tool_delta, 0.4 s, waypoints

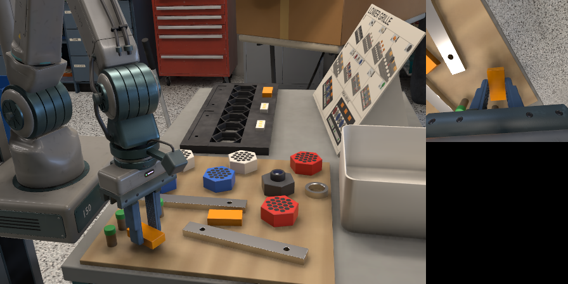R -124 406 588, 0 100 -1, -63 -1 -77, 27. Camera 1276, -2 41 91, 100 5 0

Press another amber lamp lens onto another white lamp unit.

R480429463500500514473
